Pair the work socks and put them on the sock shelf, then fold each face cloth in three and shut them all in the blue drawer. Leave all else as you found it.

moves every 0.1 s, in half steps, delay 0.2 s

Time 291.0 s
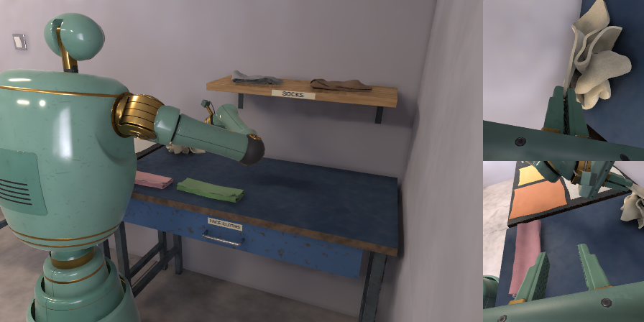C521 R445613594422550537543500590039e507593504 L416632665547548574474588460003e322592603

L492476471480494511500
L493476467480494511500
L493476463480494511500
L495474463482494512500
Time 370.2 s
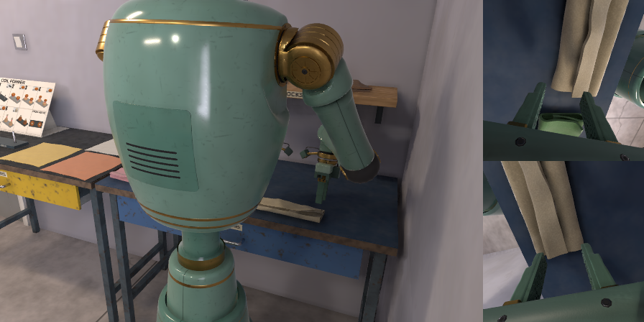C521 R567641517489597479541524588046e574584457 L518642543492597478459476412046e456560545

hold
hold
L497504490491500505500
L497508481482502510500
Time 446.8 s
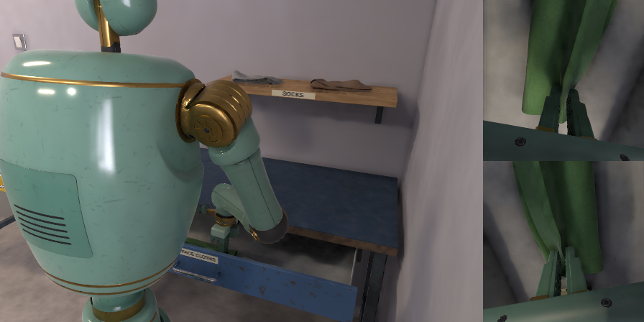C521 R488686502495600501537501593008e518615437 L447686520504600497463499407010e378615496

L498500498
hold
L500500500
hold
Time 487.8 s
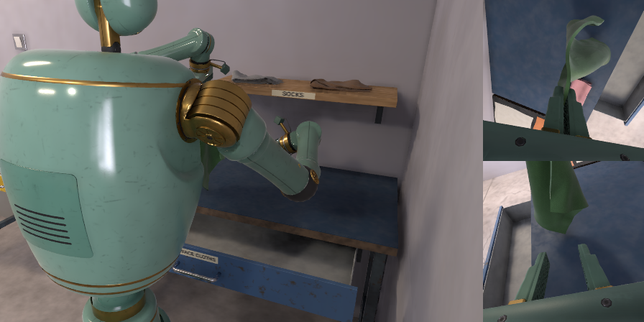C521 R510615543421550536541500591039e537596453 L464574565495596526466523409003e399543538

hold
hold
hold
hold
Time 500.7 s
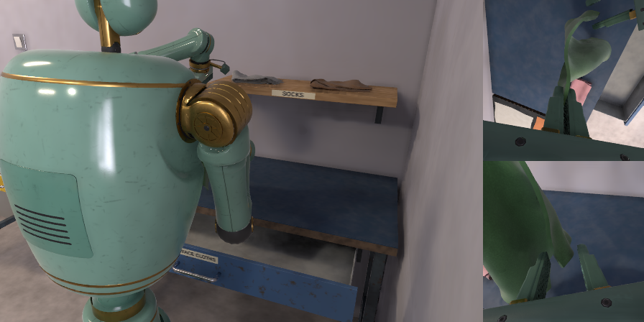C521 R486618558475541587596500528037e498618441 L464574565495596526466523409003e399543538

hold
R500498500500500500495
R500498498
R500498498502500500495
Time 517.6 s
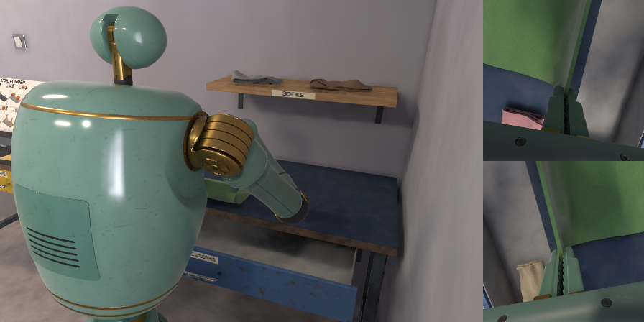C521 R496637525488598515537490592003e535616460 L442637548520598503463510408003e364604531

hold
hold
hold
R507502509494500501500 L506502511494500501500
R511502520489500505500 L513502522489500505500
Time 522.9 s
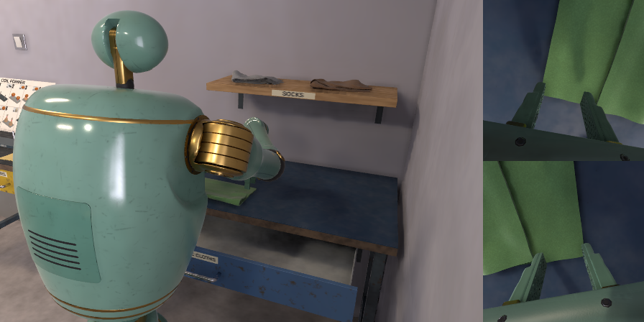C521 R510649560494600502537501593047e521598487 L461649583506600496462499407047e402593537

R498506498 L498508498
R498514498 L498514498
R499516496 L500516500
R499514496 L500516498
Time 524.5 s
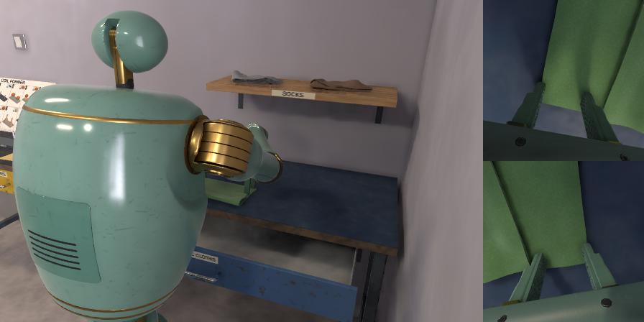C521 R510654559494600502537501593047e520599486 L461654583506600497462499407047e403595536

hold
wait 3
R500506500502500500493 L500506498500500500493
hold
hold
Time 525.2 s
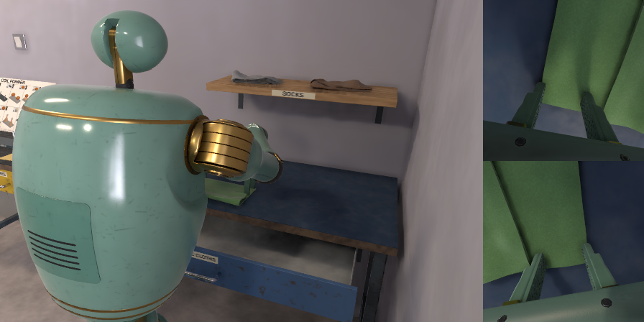C521 R510654559494600502537501593047e519599486 L461654583506600497462499407047e404595536

R500508500500502500493 L500506500500498500494
hold
R500506500
R500506500500500500493 L500506500500500500493
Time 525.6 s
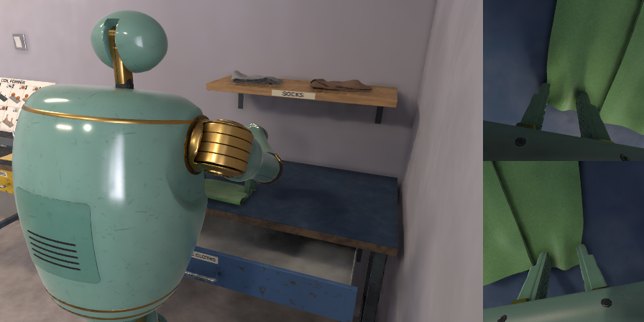C521 R509654559494600502537500593035e520600486 L461654582506600497463499407035e403595536

hold
R500506500500500500494 L500506502500500500494
hold
R500506500500500500493 L500508500500500500493
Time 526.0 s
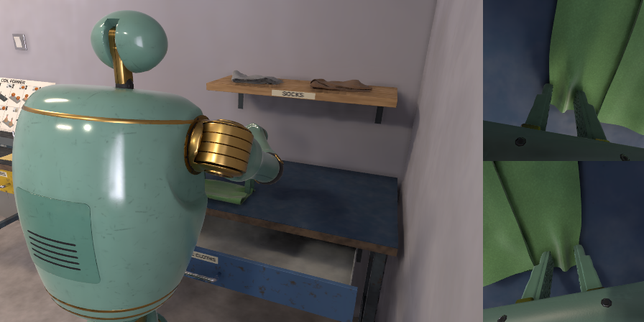C521 R509654559494600502538500593028e520600486 L461654582506600497463499407029e404595536

hold
R502508500500500500494 L500506500500500500493
hold
R502506500500500500496 L500506502500500498496
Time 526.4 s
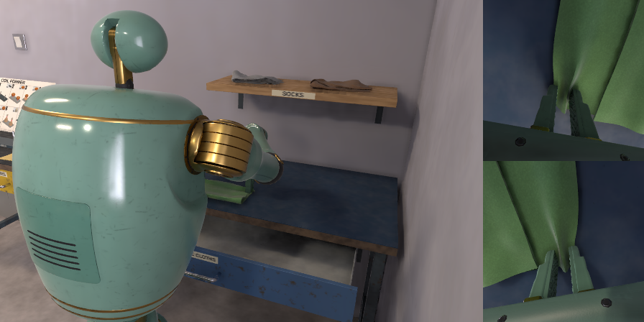C521 R509654559494600502537500593017e520600486 L461654582506600497463499407017e404595536

L500508502
R502508500500500500497 L500508502500500500497
hold
L500506502
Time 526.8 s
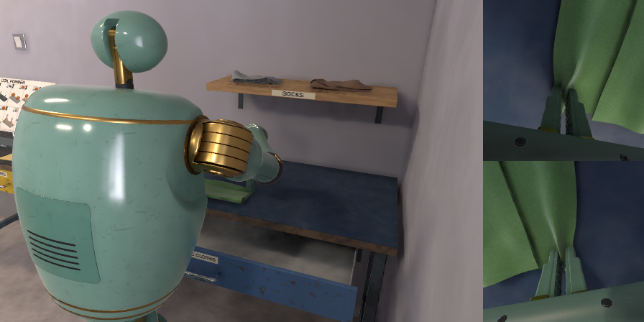C521 R509654559494600502537500593007e520600486 L461654582506600497462499407007e403595536

hold
R502508500500500500497 L500506502500498500497
R502508500500500500504 L500506502500498500504
L500506502500500500500
hold
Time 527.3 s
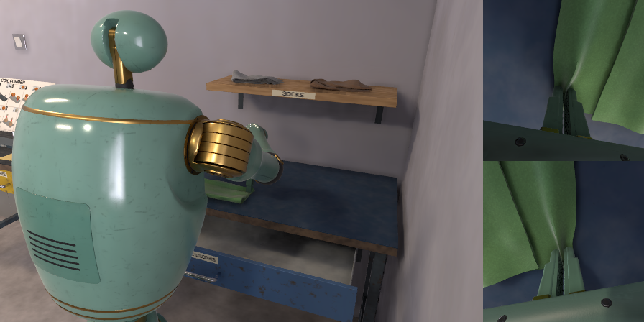C521 R509654559494600502537500593004e520600486 L461654582506600497463499407004e404595536

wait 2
R500502498504500499500 L498500500504500499500
R500496498508500497500 L496492497509500495500
R499490496511500495500 L497484495511500495500
R497486493511500495500 L495480493513500496500
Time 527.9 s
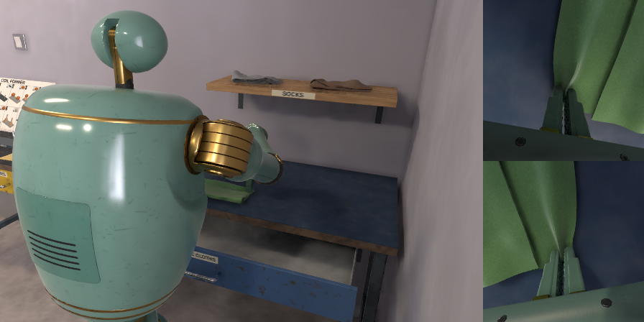C521 R509654559494600504537499593005e520601485 L461654582506600498463500407005e402596536

R497484492513500496500 L495482489515500494500
R497484490517500492500 L496482487517500492500
R496482487519500493500 L494482485517500492500
R494482485519500493500 L494480485517500492500
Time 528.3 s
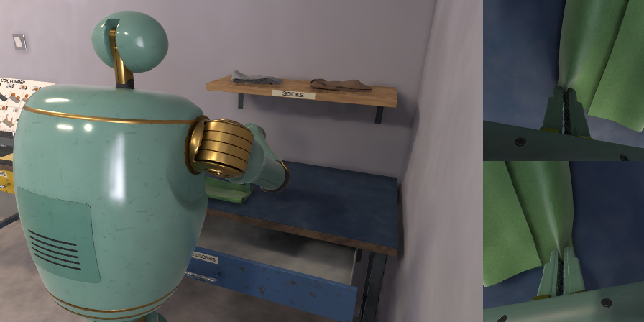C521 R509651558498599512537489592005e525604481 L460650581510599508463511408005e394599537

R494488485519500493500 L492484483519500493500
R492492485520500491500 L491490480522500491500
R492492483520500491500 L491492478522500491500
R492492483521500493500 L491490478519500493500
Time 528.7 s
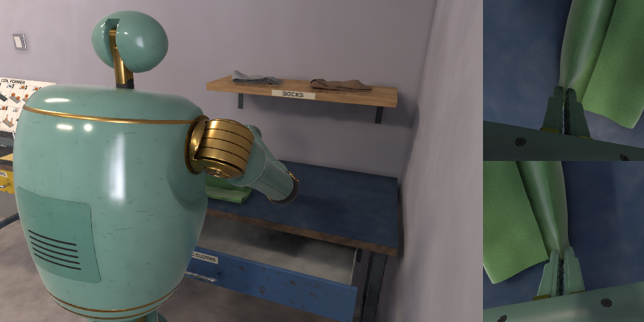C521 R508648555504596527536473589005e530609474 L459646578516596522464527411004e384602536

R493496481521500493500 L491496478519500493500
R493502481519500493500 L491502477519500493500
R493504481517500492500 L489504476519500493500
R493504481517500492500 L489504476519500493500
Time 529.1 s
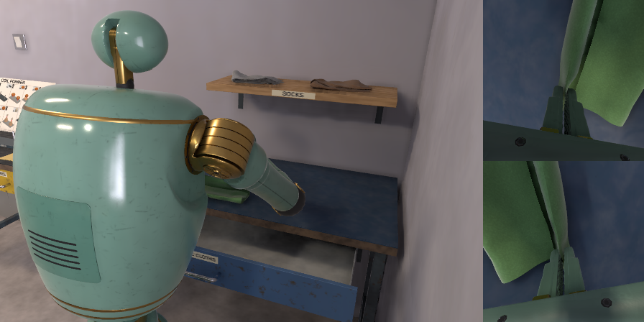C521 R506646551510590542534457584005e533614466 L457644573522590537466543416004e376605534

R492506483517500492500 L491506477517500492500
R492506485517500492500 L493510479515500494500
R494508485515500494500 L493512479515500494500
R494508485513500494500 L493510479513500494500
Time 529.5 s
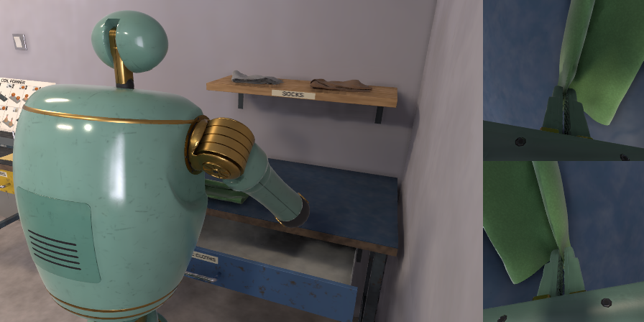C521 R505647547514583553531445577005e535618459 L455645568527583549469556423004e369610530

R495502489508500497500 L494506487509500495500
L499502496
hold
hold
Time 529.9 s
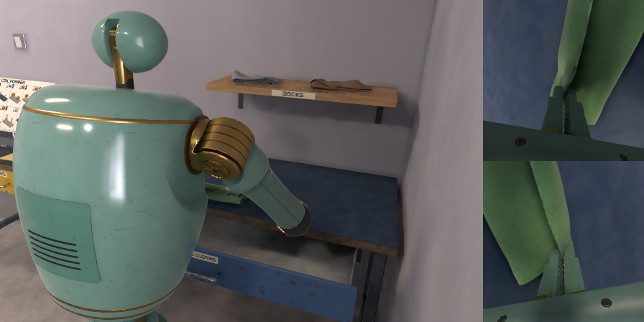C521 R503649545517577561529437572005e536621454 L454647564530577557472564428004e365613527

hold
R500498500502500498519 L498500500500500500519
R500496500
R500496498 L500500498500500502500
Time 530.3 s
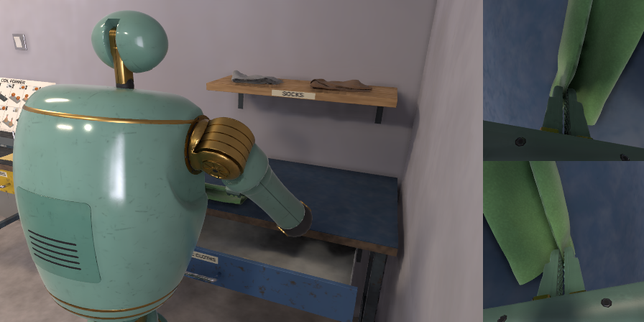C521 R503649545517577561529437572005e536621454 L454648564530577557472564429004e365613526

R500496498 L500498498
R500496498
R498494498 L498496498500502500500
R495486489 L495486489
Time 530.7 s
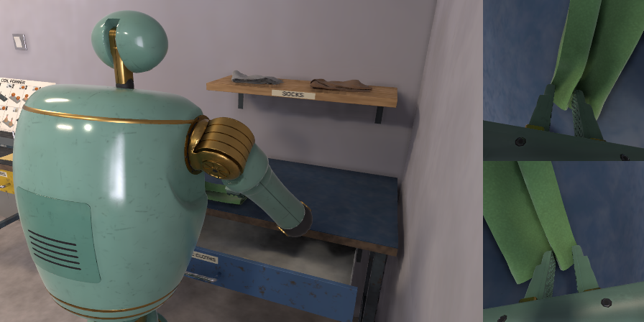C521 R504648545518577562529436571024e536621454 L454648564530577556471564428023e366613527

R495478481 L492476483
R493474479 L491472478
R491474480 L493474479
R491472480 L491476480
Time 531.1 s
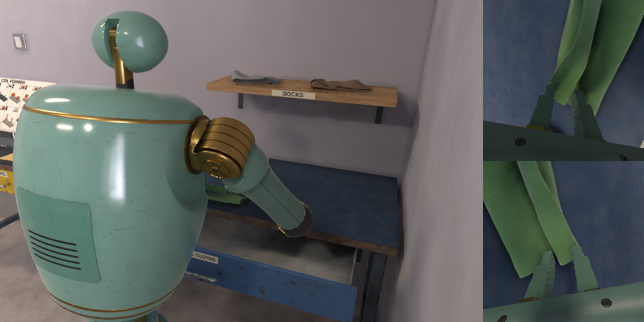C521 R503645542518577562529436571024e536621453 L453645562530577556471564429023e365612527

R491472480498498500515 L491474480498500502515
R490474486490498503500 L496476483489498505500
R491476493481500505500 L501478490483498508500
R491478495478500509500 L503478494478500509500
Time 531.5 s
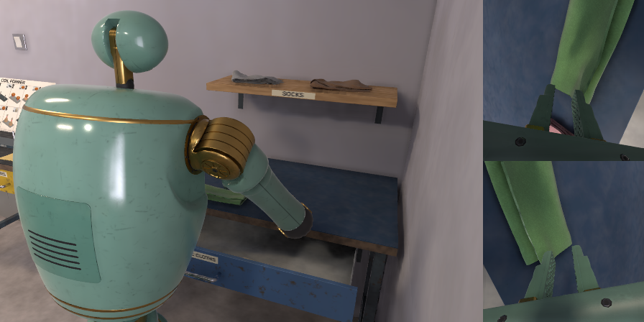C521 R501639538517577562528436572024e536621453 L451639558530578556470563428023e364612527

R491478495478502509500 L503476492477500509500
R491478493477502509500 L505474493478500509500
R491478495477500509513 L505478495478500509513
R493488503477500509500 L506488501476500511500
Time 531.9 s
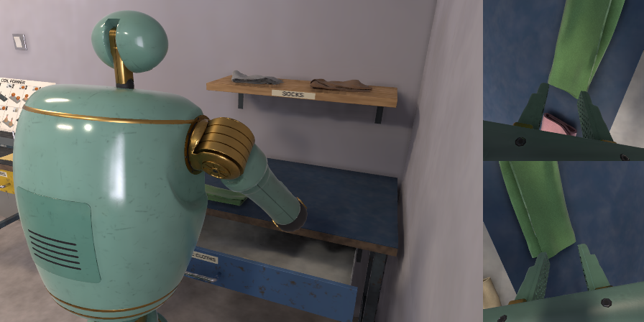C521 R499634536513586549532449580039e533620459 L451634556525587543467549419038e369608531

R497498510475500508500 L509498507476500513500
R496504514475500508500 L511502510474500510500
R496504514474500510500e503460537 L511502510474500510500
R498502512474500510500e509452536 L511502510476500511500
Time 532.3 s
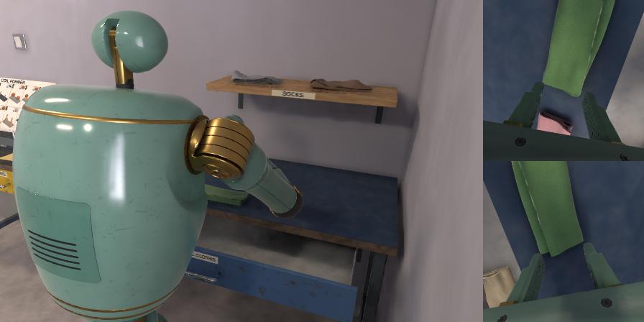C521 R497632537507594532535467588052e531614468 L453632556517595527464532412051e375602535

R500500512477500509500e503458533 L509502507478500511500
R499500508485500504500 L506500503487500506500
R500498502496500501500 L502498502
hold
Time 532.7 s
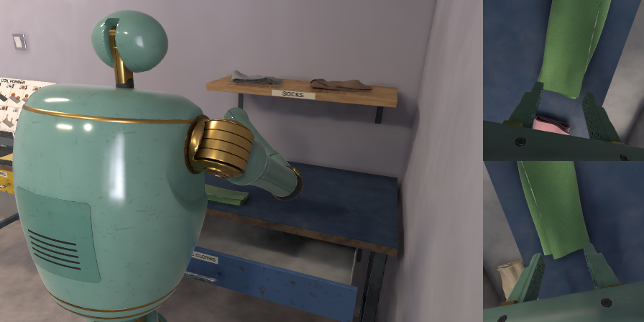C521 R497632540501599515536485592052e532605476 L455633558510599511462514408051e382597538

hold
R501520504496502501500 L502520502494498501500
R502542512489502505500 L503540508489498505500
R504552515487500506500 L505548511487500506500
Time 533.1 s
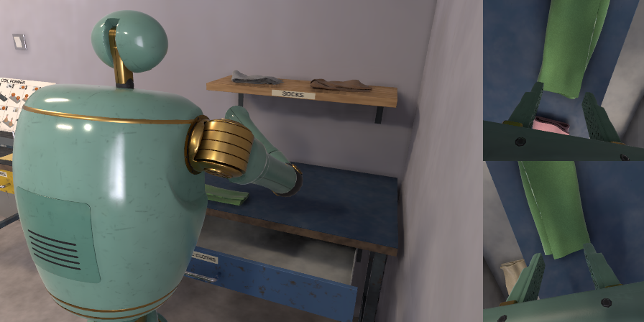C521 R497632540499599511536490593052e532604476 L455633558508599507462510408051e383597539

R503548510489500505500 L505546509489500505500
R501536504493500503500 L501536504
R500524500e486516496 L500524500498500500500
R500520498 L500518498500500500500
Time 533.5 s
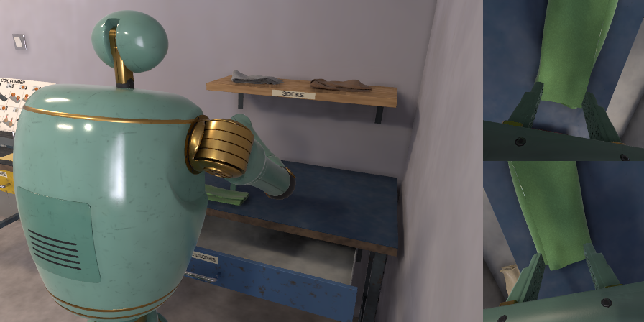C521 R498643543496600502537500593052e527607478 L456643560504600498463500407051e387600537

R500520500 L498520500
R502518502 L498520500
R500518500 L498518500
L500510500
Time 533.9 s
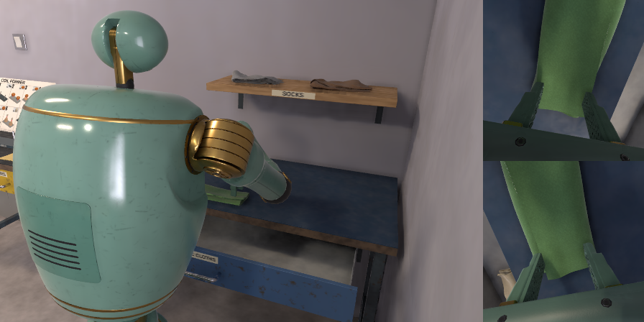C521 R498647543495600501537501593052e524610477 L456647560504600497463499407051e387603535

R500502498
hold
hold
R500500500
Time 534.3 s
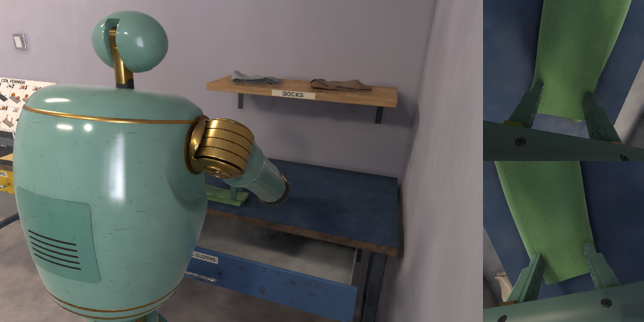C521 R498650543495600501537501593052e524611476 L456651561504600497463499407051e388604534

R500502500 L498502498
R500504500 L500504498
R500504498 L500504500
R500504498 L500506500
R500506500
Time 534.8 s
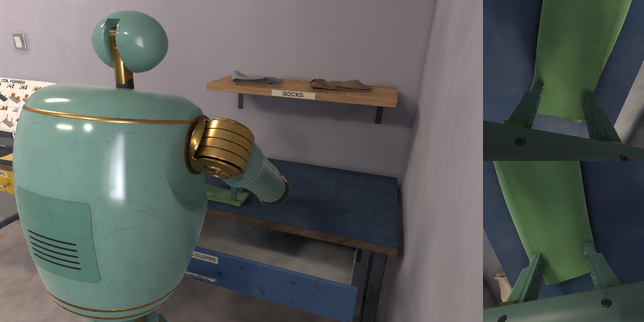C521 R498651543495600501537501593052e524611476 L456651561504600498463499407051e387605534

R500506500
R500504500
R500504500 L500504500
hold
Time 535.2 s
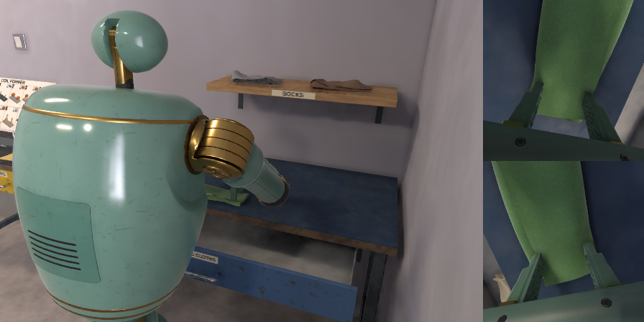C521 R498652543495600501537501593052e523612476 L456652561504600498463500407051e387605534

hold
R500504500 L500506500
R500504500500500500497 L498504500500500500497
L498504500
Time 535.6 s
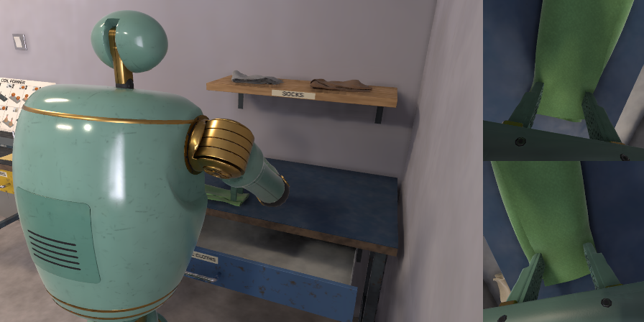C521 R498652543495600501537501593052e523612476 L456652561505600498463500407051e388605534

R500504500500500500497 L500504500498500500497
L500504500
R498504498500500500497 L500504502500500502497
L500504502
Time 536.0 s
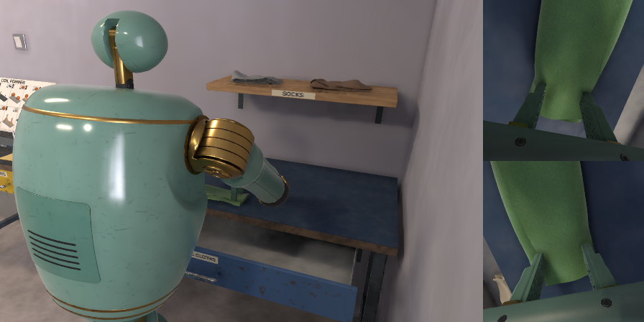C521 R498652544495600501537501593047e523612476 L456652560505600497462500407045e387605534

R500506500500500500497 L500504500500500500497
hold
R500504498500500500497 L500502500500500500497
L500504500
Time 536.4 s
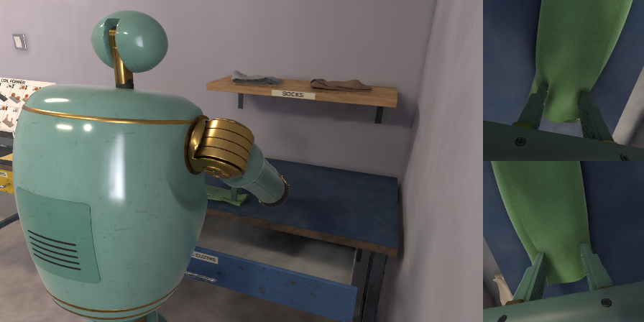C521 R498652543495600502537500593043e523612476 L456652560505600497462499407039e388605534

R500504500500500500497
L500504500
R500506500498500500497 L500506502500500500497
hold
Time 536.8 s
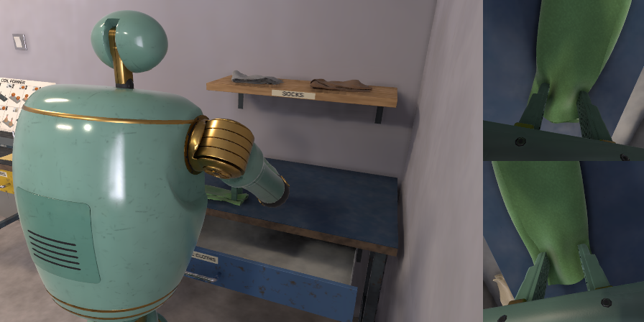C521 R498652543495600502537500593039e523612476 L456652560505600498462500407037e387605534

R500504498500500500497 L498504500500500502497
hold
R500506500500500500497 L500504500500500500497
hold
